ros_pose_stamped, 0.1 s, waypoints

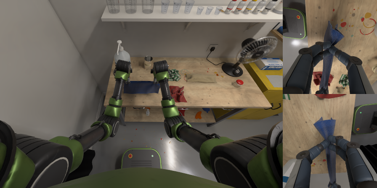R 644 -112 1090, 0 0 -100, -100 0 0, 0, tips 0 -10 145, 12 3 146, -12 3 146. L 647 107 1090, 0 0 -100, 100 4 0, 0, tips 0 6 145, 12 -6 146, -12 -5 146. Base. Head 0 58. Camera 104 0 1770, 53 0 -85, 0 -100 0
right_pose: {position: {x: 0.6436, y: -0.1116, z: 1.0901}, orientation: {x: -0.707, y: 0.707, z: 0.001, w: 0.001}}
right_gripper: {position: 0.0000}
right_thumb: {thumb_x: 0.0000, thumb_y: -0.0099, thumb_z: 0.1454}
right_index: {index_x: 0.0115, index_y: 0.0035, index_z: 0.1463}
right_middle: {middle_x: -0.0115, middle_y: 0.0028, middle_z: 0.1460}
left_pose: {position: {x: 0.6474, y: 0.1074, z: 1.0903}, orientation: {x: 0.694, y: 0.720, z: 0.001, w: 0.001}}
left_gripper: {position: 0.0000}
left_thumb: {thumb_x: 0.0000, thumb_y: 0.0063, thumb_z: 0.1447}
left_index: {index_x: 0.0115, index_y: -0.0055, index_z: 0.1464}
left_middle: {middle_x: -0.0115, middle_y: -0.0052, middle_z: 0.1465}
base: {forward: 0.0000, left: 0.0000, turn_left: 0.000}
head: {pan: 0.001, tilt: 1.013}

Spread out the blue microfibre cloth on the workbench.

right_pose: {position: {x: 0.6061, y: -0.1116, z: 1.0960}, orientation: {x: -0.707, y: 0.707, z: 0.001, w: -0.001}}
right_thumb: {thumb_x: 0.0000, thumb_y: 0.0228, thumb_z: 0.1241}
right_index: {index_x: 0.0115, index_y: -0.0207, index_z: 0.1320}
right_middle: {middle_x: -0.0115, middle_y: -0.0212, middle_z: 0.1319}
left_pose: {position: {x: 0.6097, y: 0.1087, z: 1.0957}, orientation: {x: 0.692, y: 0.721, z: 0.000, w: 0.001}}
left_thumb: {thumb_x: 0.0000, thumb_y: -0.0245, thumb_z: 0.1239}
left_index: {index_x: 0.0115, index_y: 0.0196, index_z: 0.1319}
left_middle: {middle_x: -0.0115, middle_y: 0.0200, middle_z: 0.1322}
base: {forward: 0.0003, left: -0.0008, turn_left: 0.000}
head: {pan: -0.007, tilt: 1.011}
